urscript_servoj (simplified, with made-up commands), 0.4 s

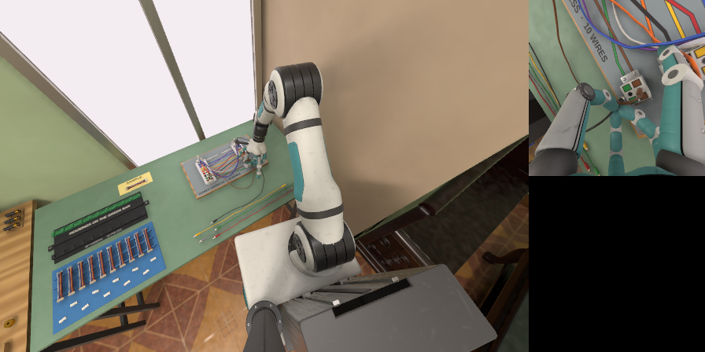R joints 1 45 98 21 51 55, 555 60 48, -22 28 -93, 28 -90 -34, 3, tips 0 -9 132, 90 -29 145, 6 7 132, -7 7 132, -90 -29 145. Torso joints 701. Base. Camera 9 167 832, 50 -16 -85, -29 -96 0
servoj([0.0218, 0.7929, 1.7186, 0.3668, 0.8986, 0.9550])
rq_move(250)
set_thumb([0.000, -0.009, 0.132])
set_index([0.090, -0.029, 0.145])
set_middle([0.006, 0.007, 0.132])
set_ring([-0.007, 0.007, 0.132])
set_little([-0.090, -0.029, 0.145])
set_torso([0.701])
set_base([0.000, 0.000, 0.0000])

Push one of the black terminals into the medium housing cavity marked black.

servoj([0.0220, 0.8037, 1.6831, 0.3610, 0.9207, 0.9657])
rq_move(255)
set_thumb([0.000, -0.006, 0.131])
set_index([0.090, -0.029, 0.144])
set_middle([0.004, 0.004, 0.130])
set_ring([-0.004, 0.005, 0.130])
set_little([-0.089, -0.029, 0.145])
set_base([0.000, 0.000, -0.0002])
